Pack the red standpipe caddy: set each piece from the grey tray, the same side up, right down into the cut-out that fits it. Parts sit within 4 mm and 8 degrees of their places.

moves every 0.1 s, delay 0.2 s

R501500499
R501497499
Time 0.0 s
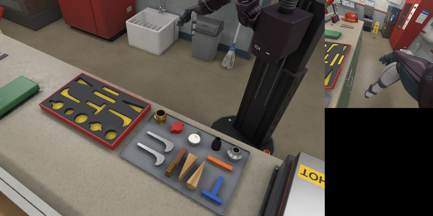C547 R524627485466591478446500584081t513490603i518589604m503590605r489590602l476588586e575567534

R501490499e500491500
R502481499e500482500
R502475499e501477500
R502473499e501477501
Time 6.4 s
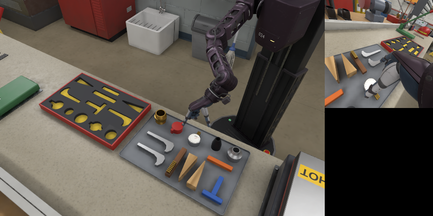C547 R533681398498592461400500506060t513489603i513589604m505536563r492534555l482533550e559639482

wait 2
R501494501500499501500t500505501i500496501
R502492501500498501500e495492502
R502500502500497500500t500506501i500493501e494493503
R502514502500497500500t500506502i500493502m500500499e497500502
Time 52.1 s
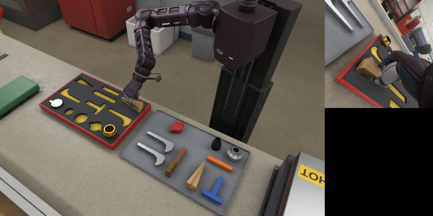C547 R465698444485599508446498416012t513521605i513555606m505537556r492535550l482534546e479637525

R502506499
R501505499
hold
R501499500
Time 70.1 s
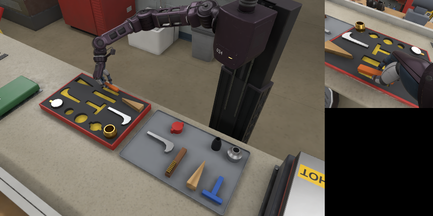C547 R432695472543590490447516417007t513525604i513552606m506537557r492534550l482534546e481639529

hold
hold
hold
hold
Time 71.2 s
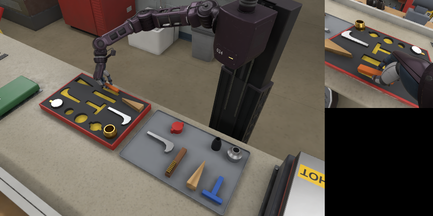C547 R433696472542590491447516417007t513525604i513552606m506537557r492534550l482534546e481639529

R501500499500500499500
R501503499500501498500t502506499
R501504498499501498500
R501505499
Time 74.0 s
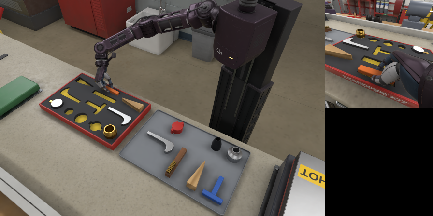C547 R433702471547583470447499415007t513524605i513551605m506537557r492534550l482534546e482647526

R502493499t500499500i500501500
R503487498t500496500i499503500
R510478489502496502500t501495500i500506500
R517473480503491505500t501488499i500514499m500500502r500500502l500500501
R525478470504487508500t500492500i500512500r500499504l500500502
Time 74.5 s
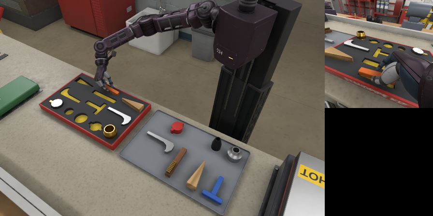C547 R433698470547583471447500415011t513522605i513553606m506537557r492534550l482534546e482646528

R529488465504485509500
R532495462503483509500t499499500i500502500m500500504r500500502e496496492
R532497461503483510500r500500501l500500501
R532498462503483510500r500500501l500499503
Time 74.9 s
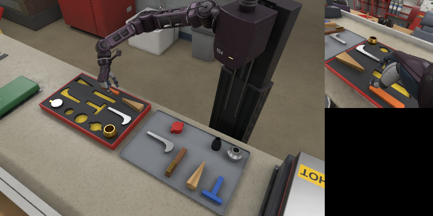C547 R441691460542589482461500408026t513513605i513565606m506537559r492533554l482534547e482642530

R532498462502483510500
R532499463501483510500
R533499463500483510500
R533498462500484511500
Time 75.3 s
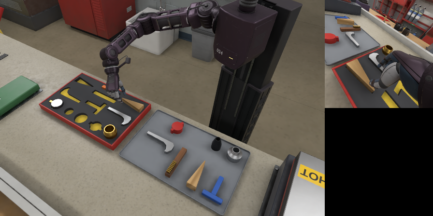C547 R455691443530595496488500401025t513513605i513565605m506537562r492533555l482533550e480642524

R533498462499484511500e495500474
R532499463499483510500
R532499464498483510500
R533499464497484510500
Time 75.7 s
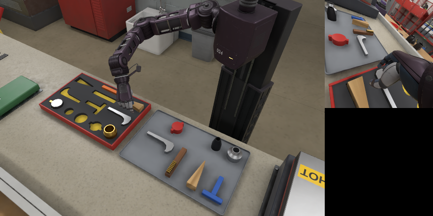C547 R466691430518598501508500400025t513513605i513565605m506537562r492533555l482533550e478643514

R532499464497484510500
R532499464496483510500
R532499464496483510500
R533499464495484510500
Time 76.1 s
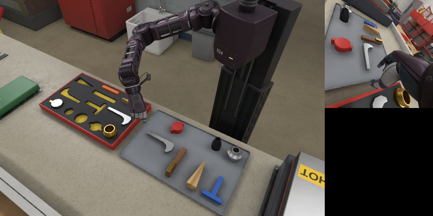C547 R480691413502600500535499406025t513513605i513565605m506537562r492533555l482533550e477644501

R532499464495484509500e506500467
R532499465494484509500e507499468
R531499465493483509500
R532501465493483508500
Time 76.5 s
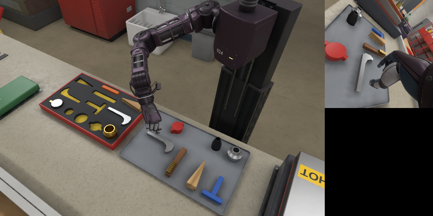C547 R492691398489599492556499417025t513513605i513565605m506537562r492533555l482533550e479645487

R532502465493483507500
R532505465492484507500
R530509466492485507500
R526517472493487506500
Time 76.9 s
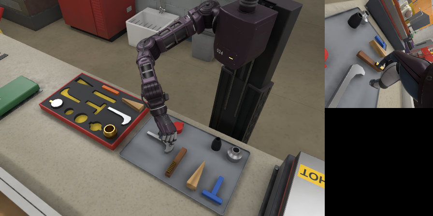C547 R503691385482597481572499431025t513513605i513565605m506537562r492533555l482533550e484646473

R520523479494490504500
R511521489496494502500
R505513496
R501506500
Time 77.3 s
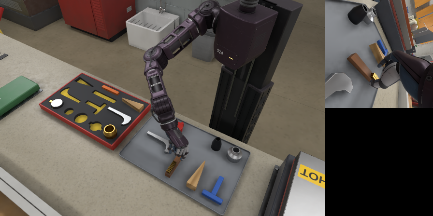C547 R513698372480592467584499446025t513513605i513565605m506537562r492533555l482533550e492651463

hold
R501500500
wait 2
R502505500t500505500i500495500
R502510500
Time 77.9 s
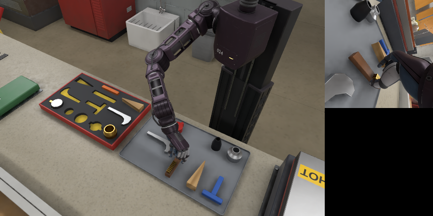C547 R514701372480592466585499447025t513513605i513565605m506537562r492533555l482533550e494653462

R502511499t500505500i500495500
R501509499t500505500i500495500
R501505500t500504500i500495500
Rt500505500i500495500
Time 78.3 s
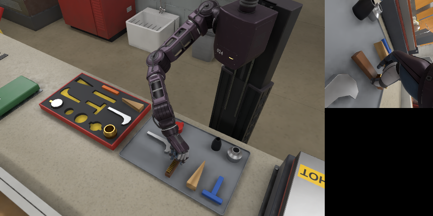C547 R514705371480592466585499447018t513518605i513560605m506537562r492533555l482533550e495655462

Rt500505500i500495500
Rt500500499i500495500
Rt500499500i500495500
Rt500505499i500496499l501500499
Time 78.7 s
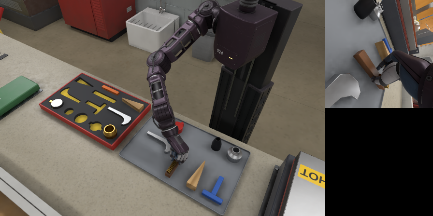C547 R514706371480592466585499447011t513522605i513555606m506537562r492533555l482533550e496656462

Rt501509498i501496498m500500497r500500498l501500498
hold
Rt501509498i501494498r500500497l500500498
Rt500507499m500500497l500500498
Rr500500498l500500498
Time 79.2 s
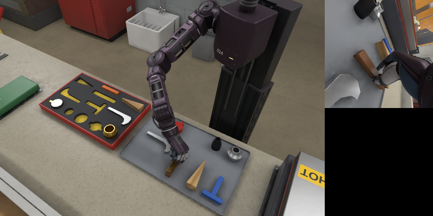C547 R514706371480592466585499447010t513523604i513554605m506537560r492533554l482533549e496656462

hold
Rm500500498r500501498l500501498
hold
R501500500
R501497500
R501491501
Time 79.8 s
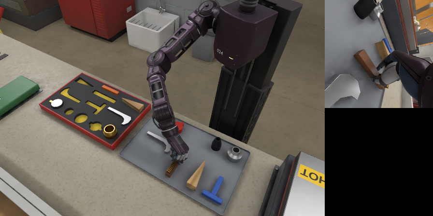C547 R514706371480592466585499447009t513523605i513554605m506537556r492534550l482534545e496656462

R497480504500501500500e489487504
R492468510501504500500
R483465519501509500500
R473471529502515501500
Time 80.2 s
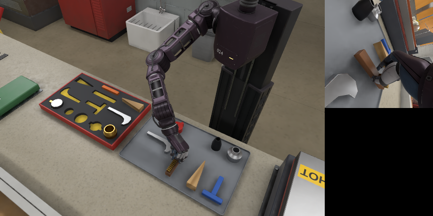C547 R513702372480592466585499447009t513523605i513554605m506537556r492534550l482534545e494653462

R466482536502518501500
R464491538502519500500
R464497538502520500500
R464499538503520500500
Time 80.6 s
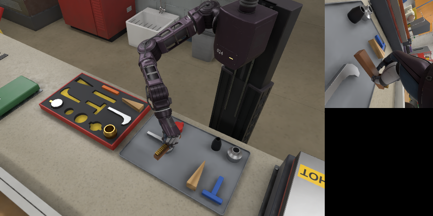C547 R503691383473592472573501432009t513523605i513554605m506537556r492534550l482534545e484647474

R464499538503520500500
R463500538503519500500
R463500538503520500500
R464500537503520499500
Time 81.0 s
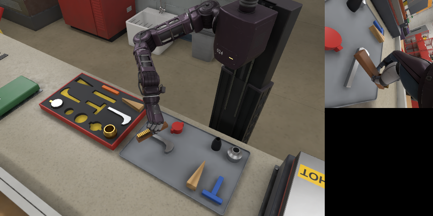C547 R489690397468593482555503416009t513523605i513554605m506537556r492534550l482534545e479646490

R463500537502519499500
R463500538502519499500e498491530
R463500538503519500500
R463499537503520500500
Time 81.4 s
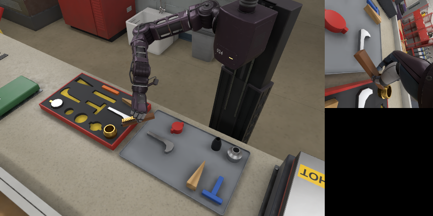C547 R471690415466594496526506404009t513523605i513554605m506537556r492534550l482534545e478645505

R463500537502520499500
R463500538502520499500
R462499538502519499500
R462499538502519498500
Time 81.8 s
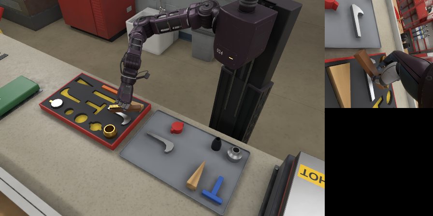C547 R458690429467594507502508400009t513523605i513554605m506537556r492534550l482534545e478641516

R462500538502520498500
R462500538502520498500
R465502535502518499500
R471506530501515499500
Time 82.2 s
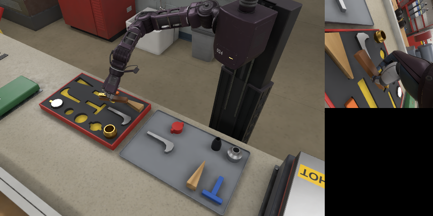C547 R440690447475595519471512405009t513523605i513554605m506537556r492534550l482534545e479639523

R480510521501511500500
R491511510
R499508501
hold
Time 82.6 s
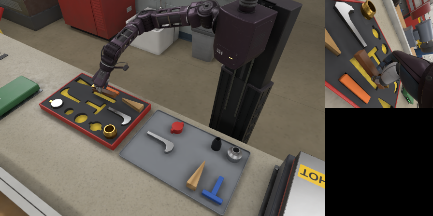C547 R427693460482595526451514414009t513523605i513554605m506537556r492534550l482534545e480639526

hold
hold
hold
hold
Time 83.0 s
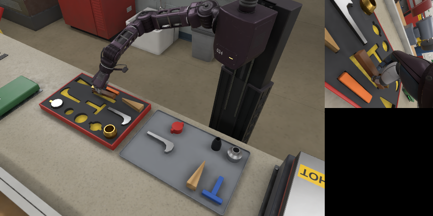C547 R427695461481595526451514414009t513523605i513554605m506537556r492534550l482534545e480640526

R501500500501501500500
R501502500502501501500e498497497
R501504499
R501505499501500501500
R500504499
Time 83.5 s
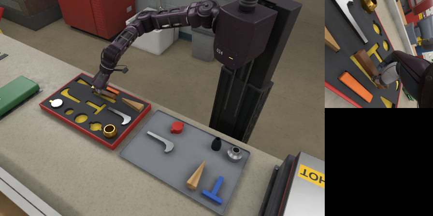C547 R427696461481594528450515415009t513523605i513554605m506537556r492534550l482534545e480640525

R498503499
R498502499499500502500
R501503500498500504500
R503503501497500507500
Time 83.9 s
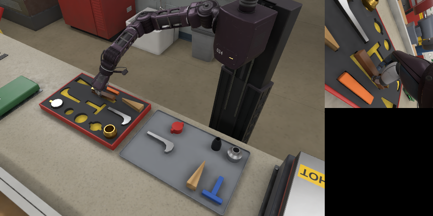C547 R426698460481594528450515415009t513523605i513554605m506537556r492534550l482534545e479640524

R504504501496500509500
R505505501496500509500
R505505501496500508500
R504504501497500505500
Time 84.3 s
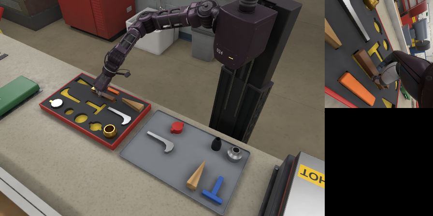C547 R426700461473593525449508415009t513523605i513554605m506537556r492534550l482534545e481641527

hold
R502500499500500501500
R501500499
hold
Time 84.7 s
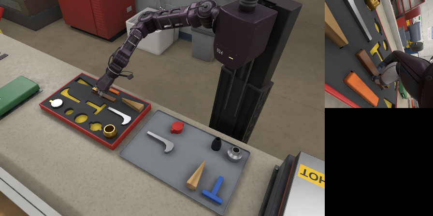C547 R427701461466592521448500414009t512523605i513554605m506537556r492534550l482534545e482643530

Rt501506499i501494499r500501500
Rt500502500i500498500
R501499500t500499500i500501500r500499500
R501495500t500497500i500503500r500499500
R501490500t500495500i500505500
R502478496500499500500t500492500i500508500m500500502r500500502l500500501
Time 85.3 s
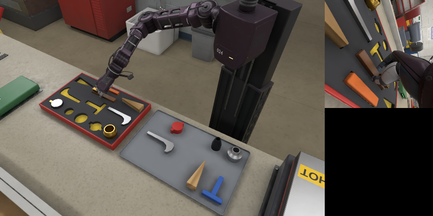C547 R427701461465591521448500414011t512522605i513555605m506537556r492534550l482534545e482643530

R505467492500497500500t500494500m500500504l500499502
R512466480499493500500m499500505l501498503
R519474468499489500500m499500504r500500502
R522486460500486499500l500500501
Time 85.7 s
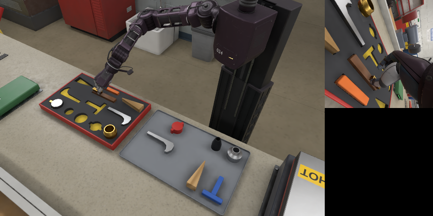C547 R427693459465591521450500414021t512516605i513562605m506537558r492534551l482534546e482640530

R521494460500486499500t501500500r500500502l500500501
R517499469500489500500m500500501l500500501
R512499480500493500500r499500502
R506499490l500500501
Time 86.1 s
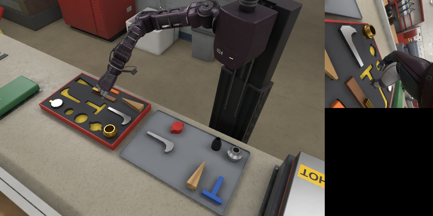C547 R436686443463592513467500405023t512514605i513564605m505537561r492534554l482532548e479640524

R503499496500499500500
Rr500500501l500501501
hold
hold
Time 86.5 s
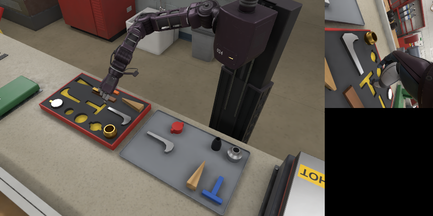C547 R438686439462592511472500404023t513515605i513564605m505537562r491534555l482532550e479641521

B500500502
R501500500 B500498508
B500496517
B499494526
B499493536
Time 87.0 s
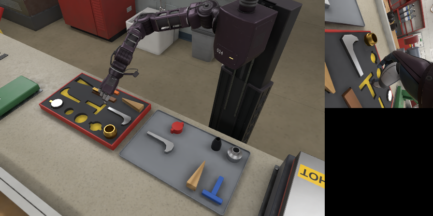C547 R438686437462592511473500404023t513515605i513564605m505537562r491534556l482533550e478641520

B499491544
B499489552
B499487560
B499485566
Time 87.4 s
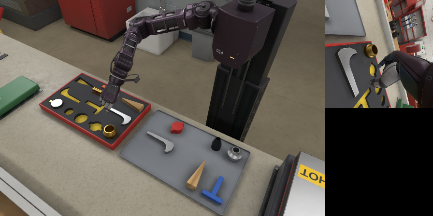C547 R442686423461592506484500401023t513515605i513564605m505537562r491534556l482533550e473641511

B499484571
B499484576
B499484579
B499483581
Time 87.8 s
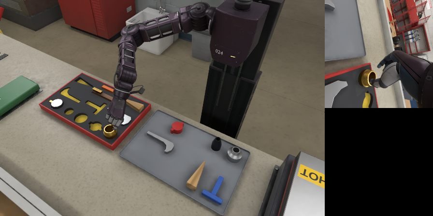C547 R453686400460592498505500400023t513515605i513564605m505537562r491534556l482533550e466641493

B499482581
B499482582
B499483581
B499483577
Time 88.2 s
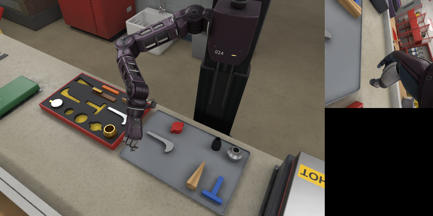C547 R473686375462592489529500404023t513515605i513564605m505537562r491534556l482533550e463641468

B499484574
B499485570
B499487563
B499488557
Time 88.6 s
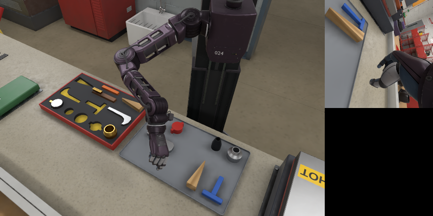C547 R496686356466592480550500413023t513515605i513564605m505537562r491534556l482533550e465641445

B499489549
B499491541
B499493533
B499495524
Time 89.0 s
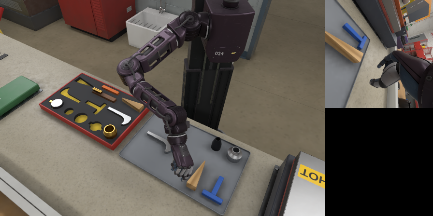C547 R513686348469592475562500422023t513515605i513564605m505537562r491534556l482533550e470641428

B499497514
hold
hold
hold
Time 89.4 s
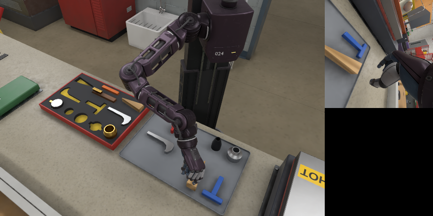C547 R523686344471592473568500427023t513515605i513564605m505537562r491534556l482533550e473641421

hold
R510499500500497500500
R521499500500494500500
R536500499500489500500
R547502498500486500500
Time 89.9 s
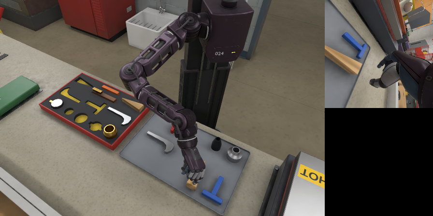C547 R523686344471592473569500428023t513515605i513564605m505537562r491534556l482533550e474641421

R548513497500486500500
R542524498500488500500
R527532499500492499500
R514532500500496499500
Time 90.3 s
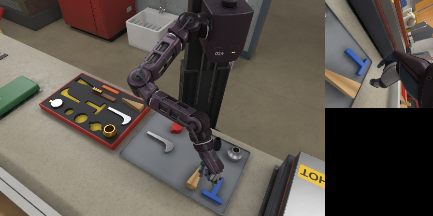C547 R540688343476592468580500441023t513515605i513564605m505537562r491534556l482533550e482643414

R505524501
R502514502499499500500
hold
R500501501
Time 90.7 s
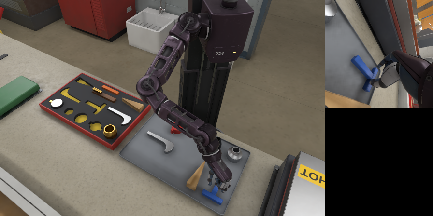C547 R548701342479592467585500447023t513515605i513564605m505537562r491534556l482533550e489650413

hold
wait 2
R501505501t500506500i500495500
R500510501
R500511501t500506500i500495500
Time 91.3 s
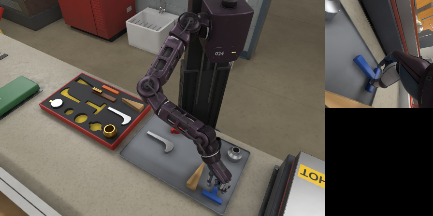C547 R548702342480592467585500447023t513515605i513564605m505537562r491534556l482533550e489650413

R501508501t500505500i500494500
R501504501t500505500i500494500
Rt500505500i500494500
R501500501t499506500i500494500
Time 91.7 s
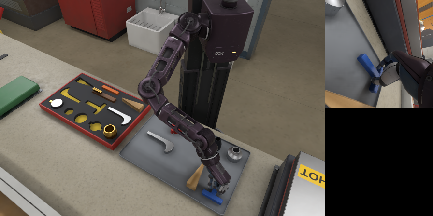C547 R547706342480592466585500447014t513521605i513558606m505537562r491534556l482533550e489652414

Rt499506500i500494500
Rt500503499i500496499
Rt501507497i501493497m500500498r500500498l500500498
Rm500500497
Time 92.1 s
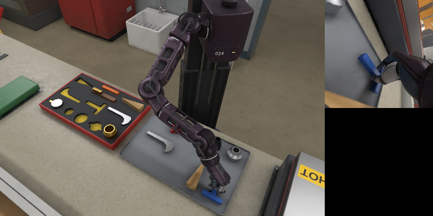C547 R548707342480592466585500447007t512525605i513553606m505537562r491534556l482533550e490652414

R501497501t501510498i501491498r500500497
R501491501t501509498m500500497l501500498
R498480504500499500500
R492468509501496500500m500500497r500500498l501500498e482479501
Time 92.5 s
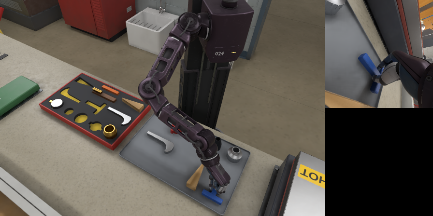C547 R548707342480592467585500447006t513526604i513552605m505537560r492534554l482533548e490652414

R483464516501491500500
R473470525502486501500
R467479532502482501500
R465488534503481500500t500509498r500501499l500501499
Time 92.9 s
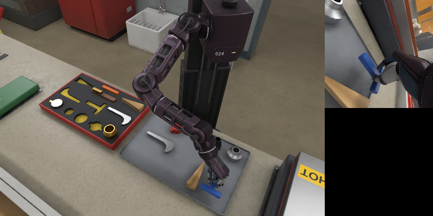C547 R545698344481592466587500451006t513526605i513552606m505537557r492534552l483533546e483646415

R464494533503481500500
R465497533502480501500
R465498533502480501500
R465499533503481501500
